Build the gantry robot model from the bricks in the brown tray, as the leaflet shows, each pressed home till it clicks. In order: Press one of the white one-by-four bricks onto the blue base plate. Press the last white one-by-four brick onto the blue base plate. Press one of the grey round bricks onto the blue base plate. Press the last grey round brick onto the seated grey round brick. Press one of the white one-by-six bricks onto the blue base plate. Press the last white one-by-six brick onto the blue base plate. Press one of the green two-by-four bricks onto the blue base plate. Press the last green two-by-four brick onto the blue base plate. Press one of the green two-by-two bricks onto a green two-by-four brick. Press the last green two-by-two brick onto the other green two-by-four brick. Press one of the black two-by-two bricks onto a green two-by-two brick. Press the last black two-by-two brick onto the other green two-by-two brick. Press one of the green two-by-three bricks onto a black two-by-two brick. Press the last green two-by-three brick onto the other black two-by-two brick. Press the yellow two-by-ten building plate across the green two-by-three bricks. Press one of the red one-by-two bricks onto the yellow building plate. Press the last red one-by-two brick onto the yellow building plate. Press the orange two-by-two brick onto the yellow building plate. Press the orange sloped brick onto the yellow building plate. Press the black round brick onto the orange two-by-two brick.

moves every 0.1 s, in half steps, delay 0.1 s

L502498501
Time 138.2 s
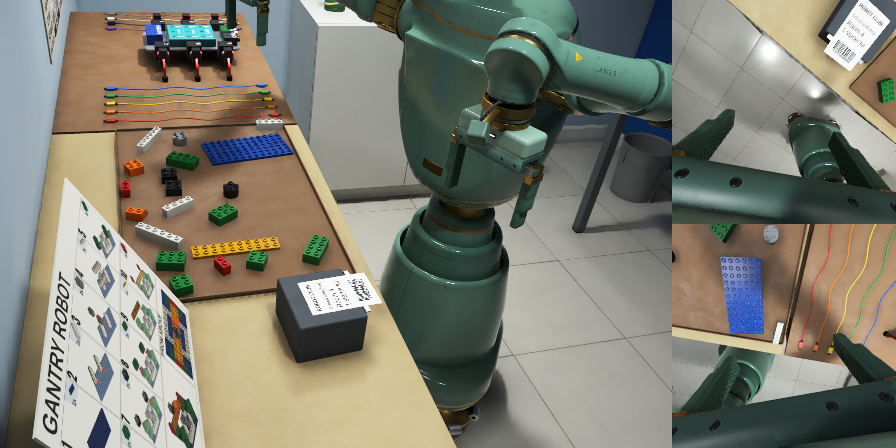C534 R462627612500600501435499576110e480600675 L565621445500600500435500576110e631584469

L513502514
R502502501 L528508535500498500500
R504506501 L552512562500494500500
R501510502 L572516586500492500500
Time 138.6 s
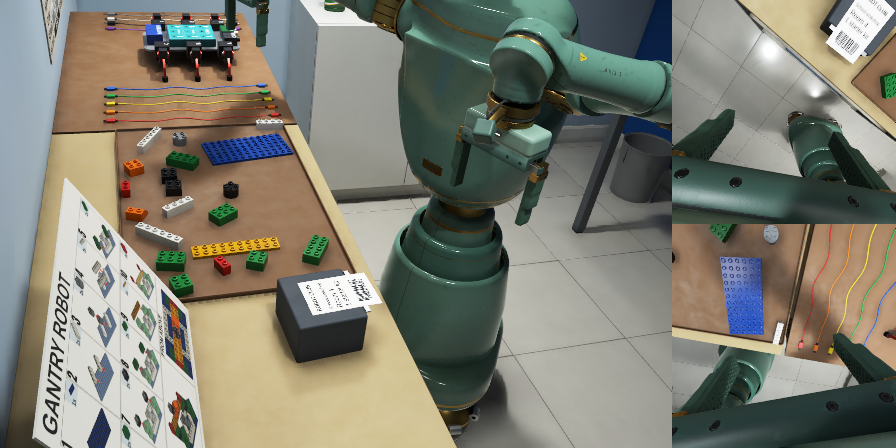C534 R462628612500600501435499576110e480601675 L571623452500600499433501574110e640585470

R501512502e502500507 L584520602500492500500
R500512500e501500504 L587522607502492501500
R500510500e499502502 L576520593502494501500
R500508500e499502504 L558516570502496499500
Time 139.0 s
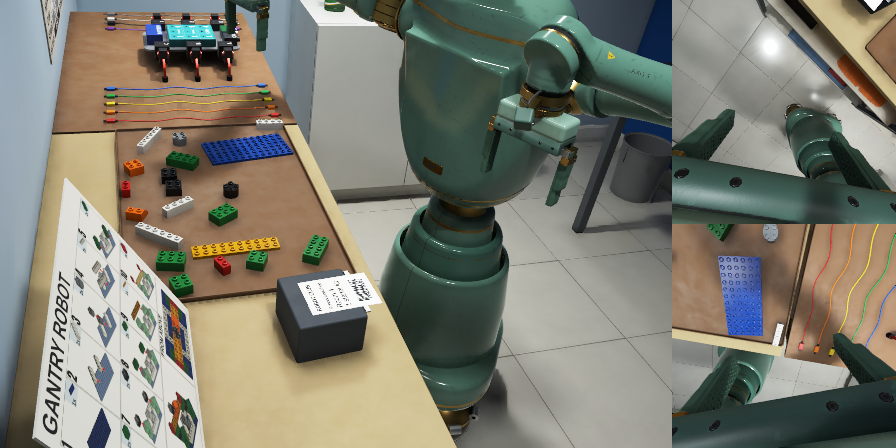C534 R462630612500600501435499576110e480601675 L586627471499600499429500571110e655590473

R500504500 L534508542503496497500
L516504519
hold
hold
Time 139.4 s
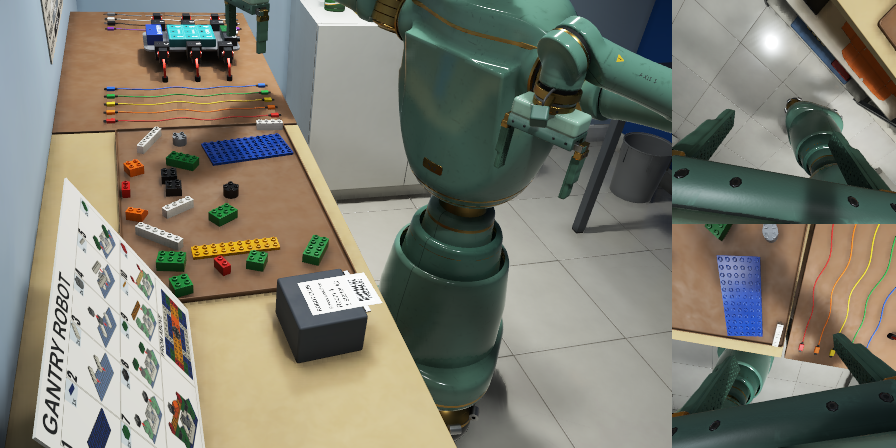C534 R462631612500600501435499576110e481601676 L593629479500600499428501569110e662595475

hold
B501501500
B503504499
B506507499
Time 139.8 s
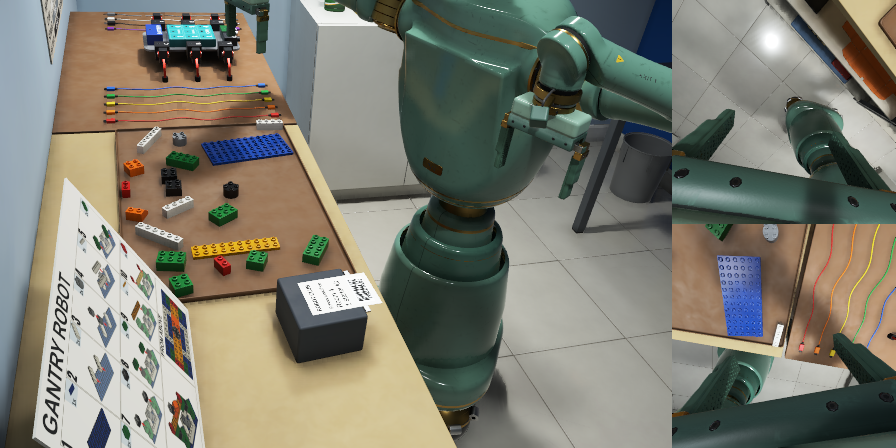C534 R462631611500600501435499576110e481601676 L593629479500600500428501569110e662595475

R501500498 L501500498 B509511498
B512515497
B515518497
B518521497
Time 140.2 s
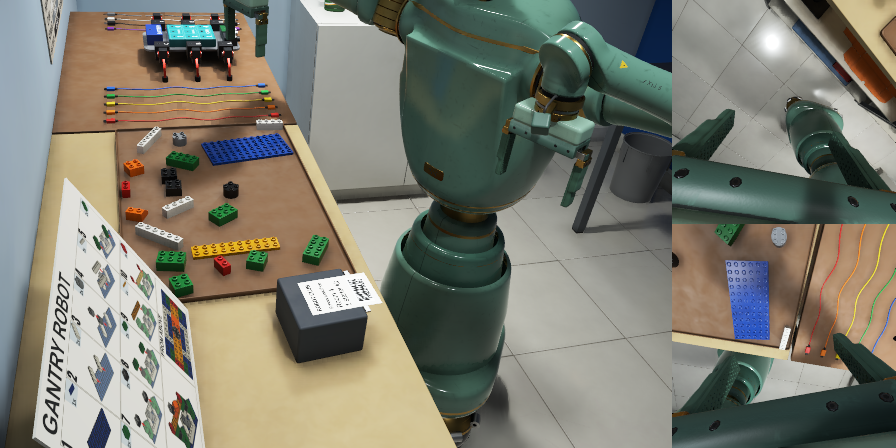C534 R462631605500600501435499576110e481601670 L592629472500600500428501570110e661595469

B521524496
B523527495
B524529495
B526532495
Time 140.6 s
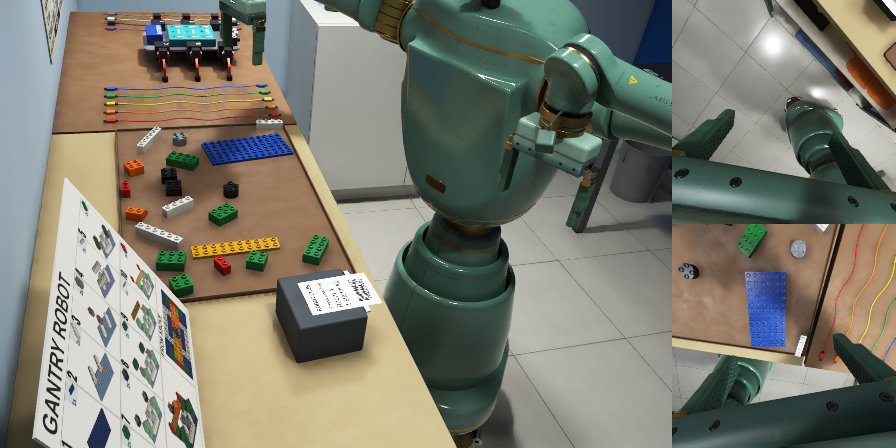C534 R462631593500600501436499577110e482601658 L590629457501600500429501571110e660595455

B527533494
B528534494
B529534494
B529534494
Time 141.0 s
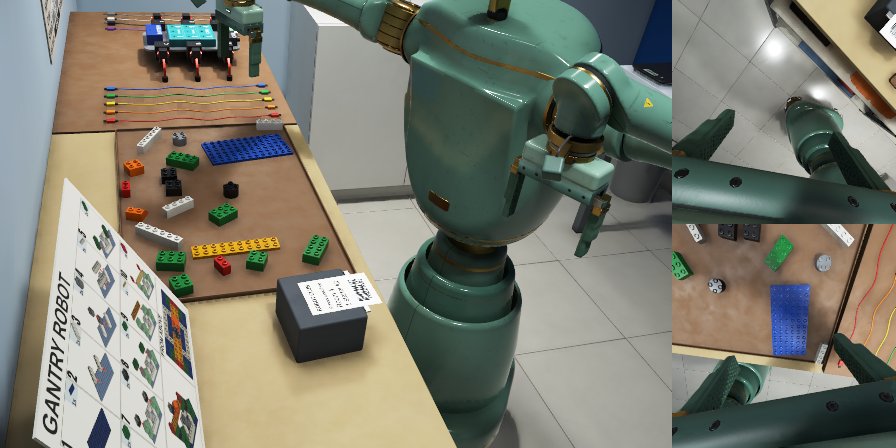C534 R462631576500600501437499578110e483601642 L588629439500600500430500572110e658595435

B529535494
B529534495
B527532495
B526532494
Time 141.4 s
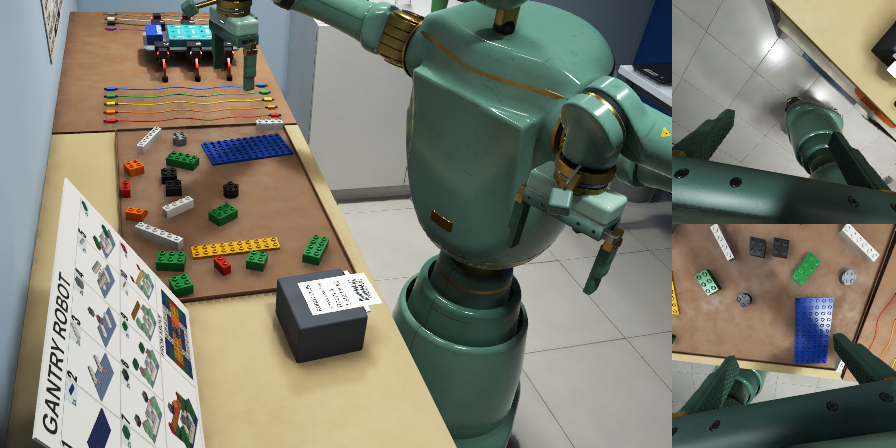C534 R461631559500600501439499579110e484601625 L585629420500600500432500573110e655595415

B525530495
B524528495
B521525496
B518522496
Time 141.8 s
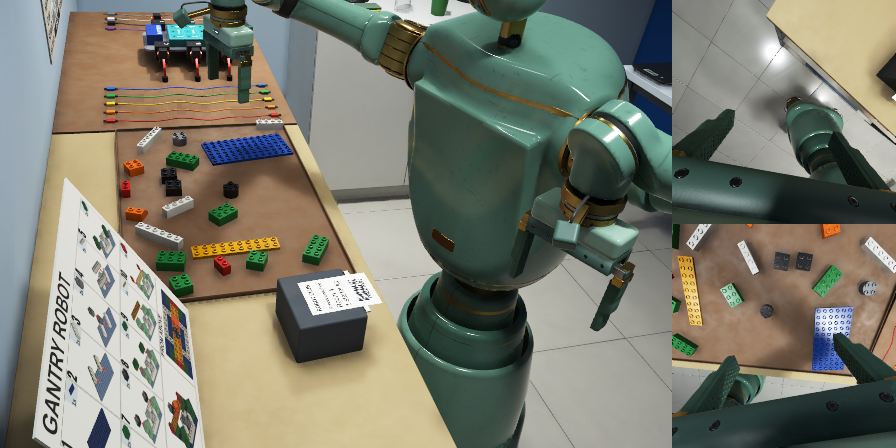C534 R461631544500600501440499580110e484601607 L582629402501600500433500574110e651595394

B516519497
B513516497
B510512498
B507508499
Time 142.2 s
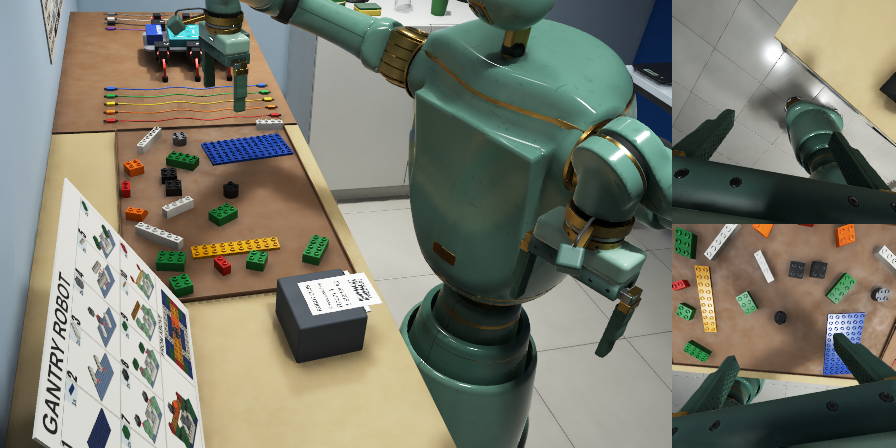C534 R460631536500600501441499581110e484601600 L580629394500600500434500575110e650595386

B504505499
hold
hold
hold
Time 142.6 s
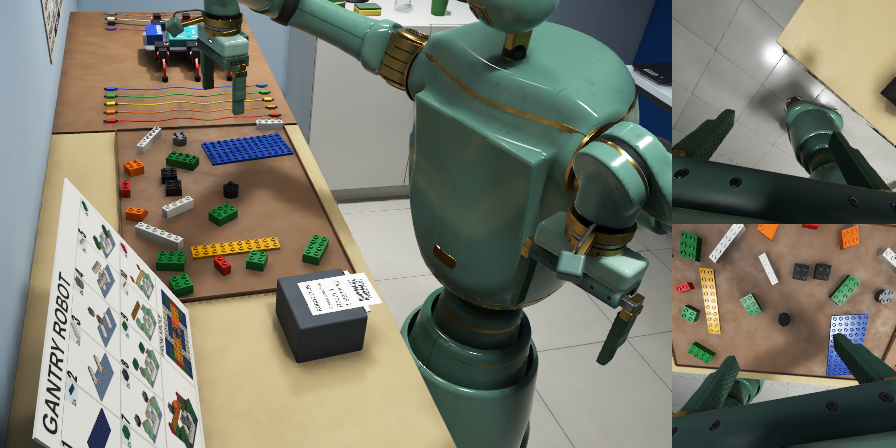C534 R460631535500600501441499581110e484601597 L580629391500600500434500575110e649595382

hold
hold
R488526490500496500460
R472556476500492500460
R454580461500486500460
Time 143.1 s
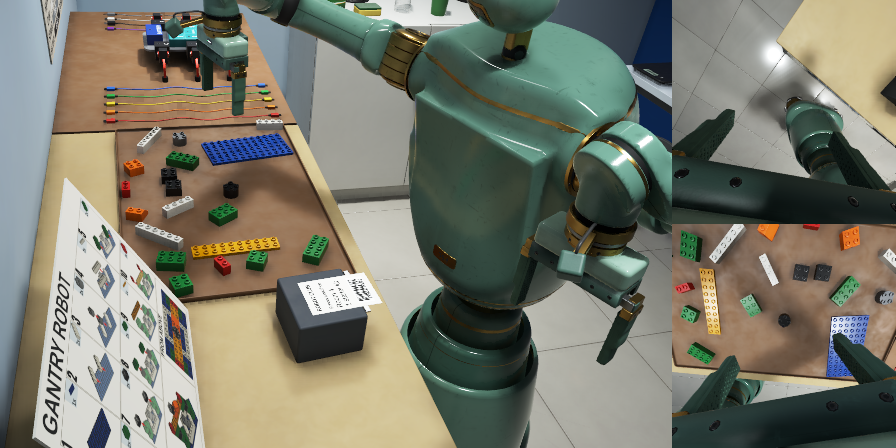C534 R459633534500600501440499580096e484602597 L580629392500600500434500575110e649595382

R443592449498482502462
R439598446498480502500
R441600448498482502500
R451600456498486502500
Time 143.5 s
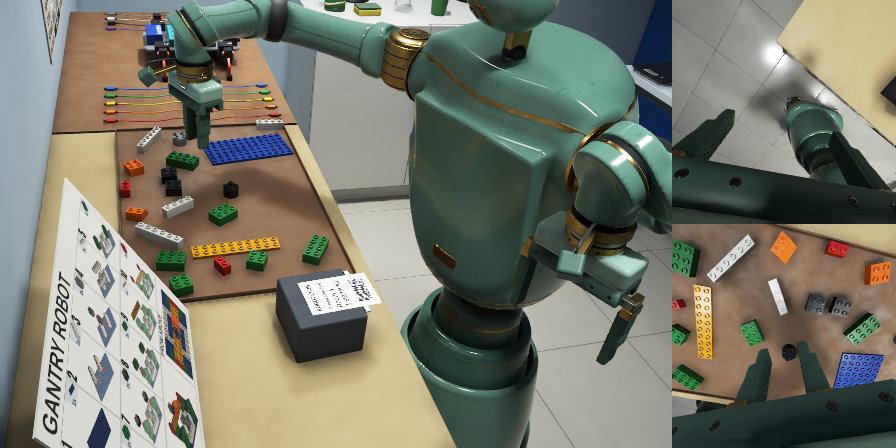C534 R448653524501600501431500572031e478609588 L580629392500600500434500575110e649595382

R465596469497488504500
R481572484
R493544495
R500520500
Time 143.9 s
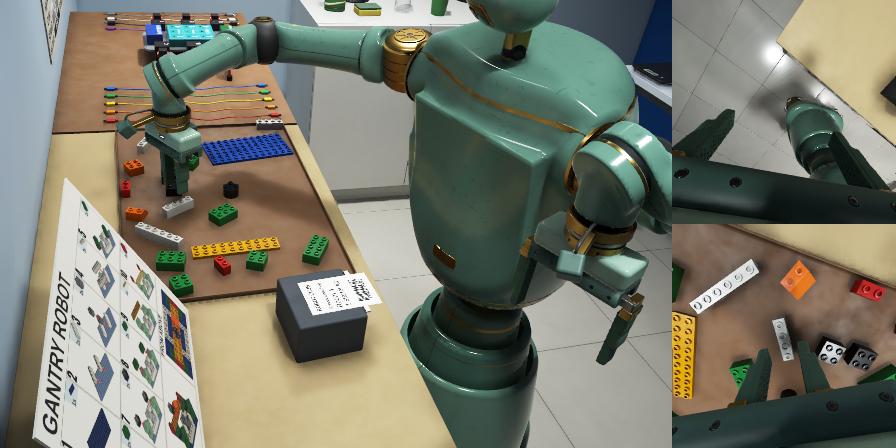C534 R440673517500600500425500566031e475618580 L580629392500600500434500575110e649595382

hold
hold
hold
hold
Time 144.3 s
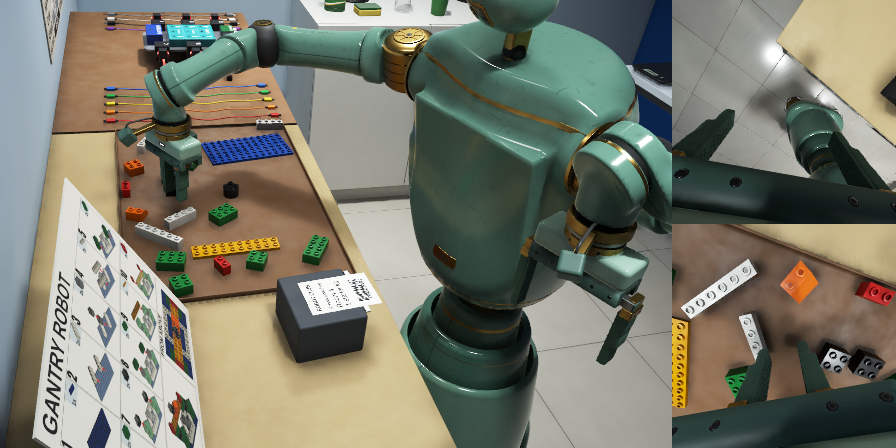C534 R440675517500600500425500566031e475618580 L580629392500600500434500575110e649595382

R510498481
R519498463500498500500
R523498455
R520498459500498500500
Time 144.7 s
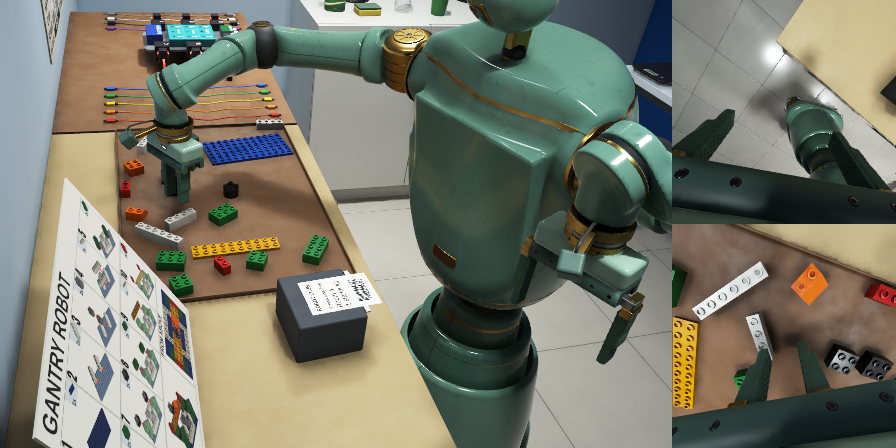C534 R442674513500600500425500566031e474619578 L580629392500600500434500575110e649595382

R513500476
hold
hold
R500498500
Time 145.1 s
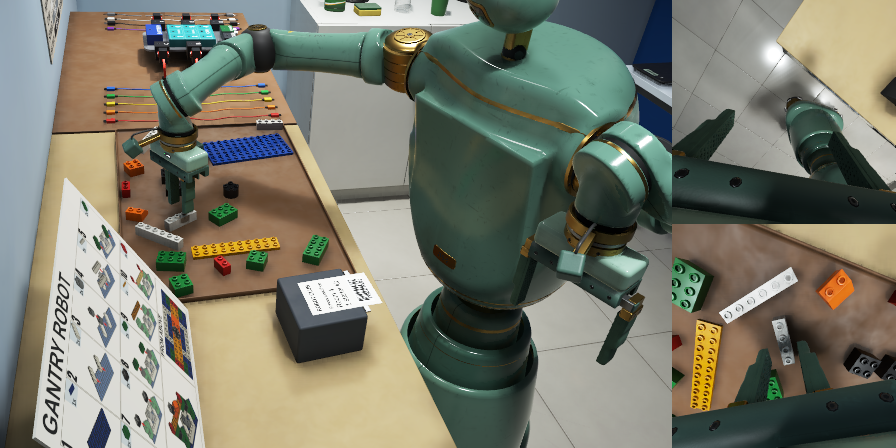C534 R444675508500600500424500565031e473619574 L580629392500600500434500575110e649595382

R500500500
R500512500
R500526500
R500530500
R500526502
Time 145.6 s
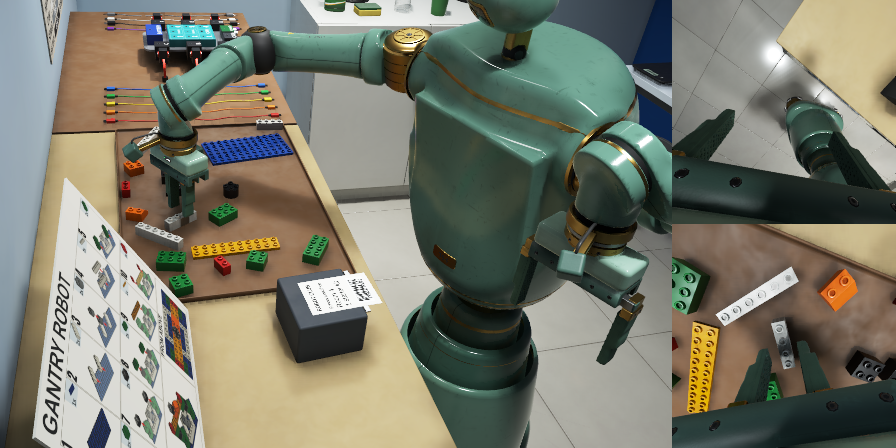C534 R444678508500600500424500565031e473620573 L580629392500600500434500575110e649595382

R500518502
R500508500
hold
hold
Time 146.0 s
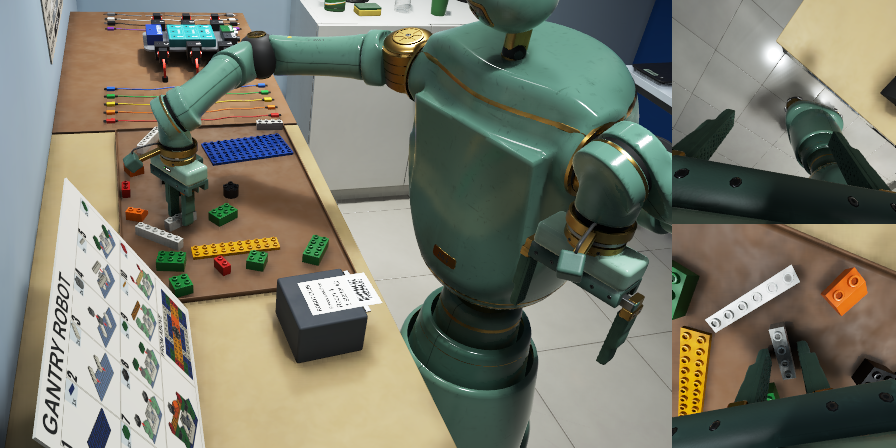C534 R444682508500600500424500565031e473622573 L580629392500600500434500575110e649595382

R502500500500500500468
hold
hold
hold
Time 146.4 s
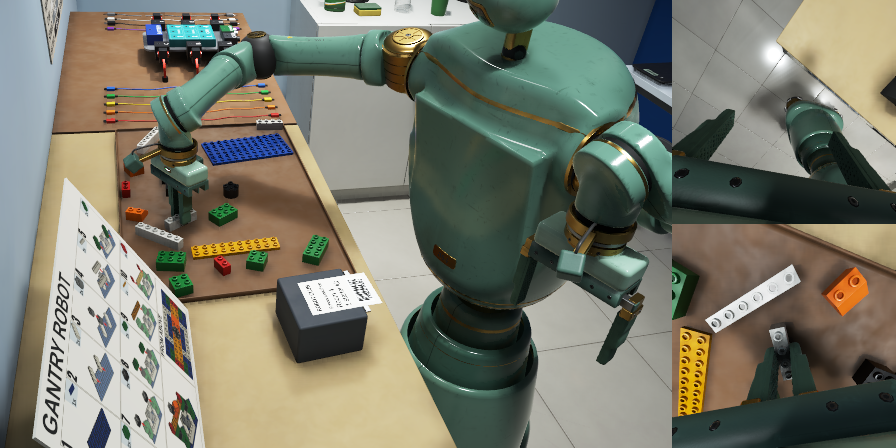C534 R444682508500600500424500565015e473622573 L580629392500600500434500575110e649595382

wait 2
R504496523500488500500
R509492550500476500500
R514488580500466500500
R516488601500456500500
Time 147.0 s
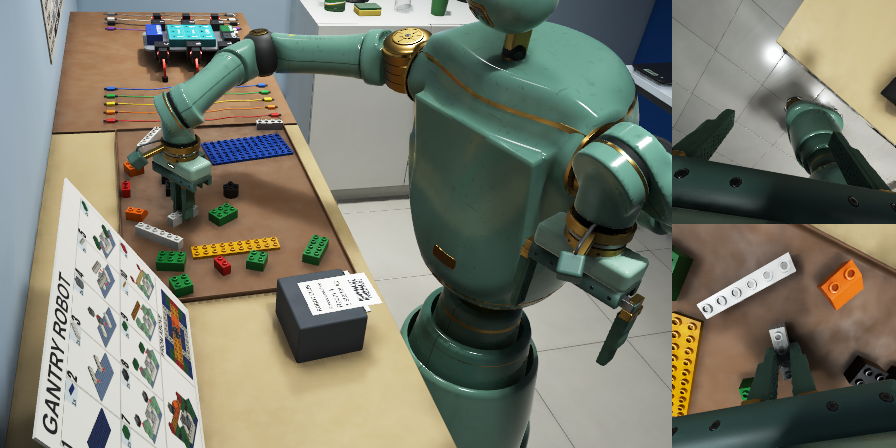C534 R445681515500600500417500556014e476621583 L580629392500600500434500575110e649595382

R518490611500450500500
R519490617502448500500
R519490615502448500500
R519490615500448500500
